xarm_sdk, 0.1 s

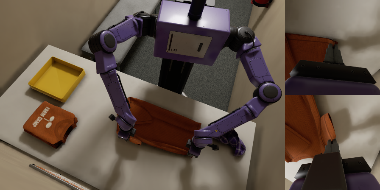R 559 -222 85, 8 -1 -100, 97 -21 8, 4. L 563 127 34, 14 -3 -99, 97 -20 14, 5. Base. Camera 850 -105 1093, -48 -7 -87, -19 98 2
right.set_servo_cartesian([558.9, -222.4, 84.6, 175.5, -0.4, 77.8])
right.set_gripper_position(39)
left.set_servo_cartesian([563.0, 126.6, 34.4, 171.9, 0.2, 78.2])
left.set_gripper_position(42)
base.move(0.0, 0.0, 0.0)

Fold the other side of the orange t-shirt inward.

right.set_servo_cartesian([537.2, -218.0, 103.4, 173.7, -0.1, 77.8])
right.set_gripper_position(55)
left.set_servo_cartesian([557.2, 127.6, 41.1, 169.0, 0.5, 78.1])
left.set_gripper_position(57)
base.move(0.1, 0.0, 0.0)
